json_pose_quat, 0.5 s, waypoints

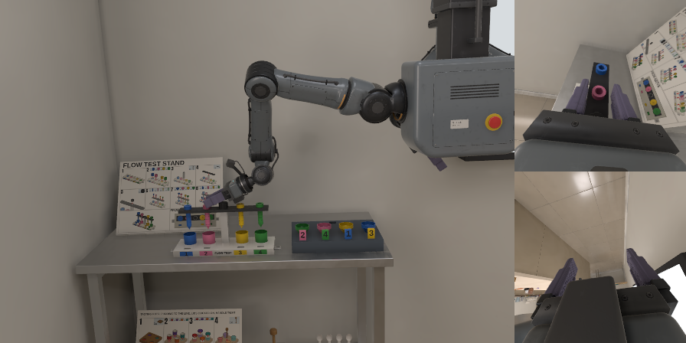R 214 -22 255, -11 -57 -81, 98 -18 0, 94. L 201 774 170, 8 91 -41, 100 -9 -1, 43. Camera -1440 618 606, 98 -1 -20, -2 -100 -5
{"right": {"position": [0.214, -0.022, 0.255], "rotation": [0.194, 0.733, 0.608, -0.236], "gripper": 0.094}, "left": {"position": [0.201, 0.774, 0.170], "rotation": [0.368, -0.622, -0.566, -0.398], "gripper": 0.043}}

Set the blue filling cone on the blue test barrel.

{"right": {"rotation": [0.194, 0.732, 0.609, -0.236]}, "left": {"position": [0.200, 0.755, 0.196], "rotation": [0.364, -0.622, -0.568, -0.397]}}
